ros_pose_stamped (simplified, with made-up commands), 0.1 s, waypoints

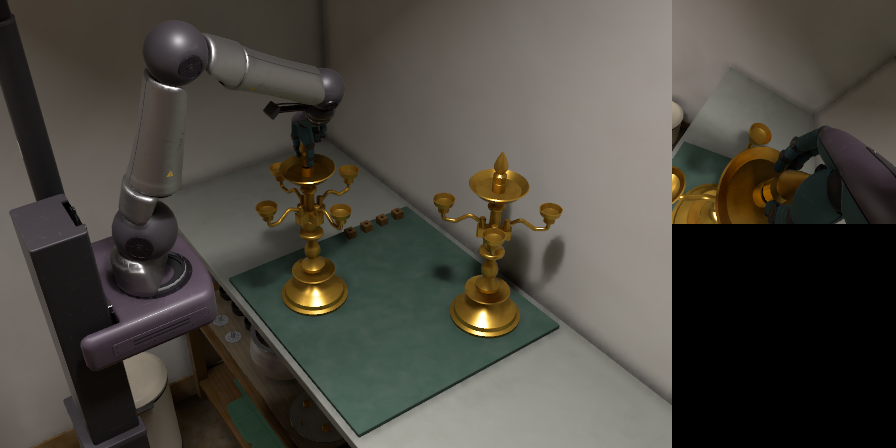R 464 118 404, 1 -1 -100, 23 97 0, 30, tips 15 24 125, 24 69 125, 6 70 125, -10 40 66, -21 39 60. Base. Camera -223 -1135 1258, 42 69 -59, 84 -53 -3
pose: {position: {x: 0.4643, y: 0.1180, z: 0.4038}, orientation: {x: 0.115, y: 0.993, z: -0.003, w: 0.003}}
gripper: {position: 0.0303}
thumb: {thumb_x: 0.0146, thumb_y: 0.0240, thumb_z: 0.1247}
index: {index_x: 0.0238, index_y: 0.0689, index_z: 0.1251}
middle: {middle_x: 0.0064, middle_y: 0.0697, middle_z: 0.1254}
ring: {ring_x: -0.0098, ring_y: 0.0404, ring_z: 0.0659}
little: {little_x: -0.0214, little_y: 0.0389, little_z: 0.0598}
base: {forward: 0.0000, left: 0.0000, turn_left: 0.000}

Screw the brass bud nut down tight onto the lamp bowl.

pose: {position: {x: 0.4628, y: 0.1159, z: 0.4031}, orientation: {x: -0.210, y: 0.978, z: -0.002, w: 0.003}}
gripper: {position: 0.0290}
thumb: {thumb_x: 0.0147, thumb_y: 0.0242, thumb_z: 0.1246}
index: {index_x: 0.0238, index_y: 0.0681, index_z: 0.1250}
middle: {middle_x: 0.0064, middle_y: 0.0701, middle_z: 0.1253}
ring: {ring_x: -0.0099, ring_y: 0.0405, ring_z: 0.0651}
little: {little_x: -0.0212, little_y: 0.0389, little_z: 0.0599}
base: {forward: 0.0000, left: -0.0002, turn_left: 0.000}
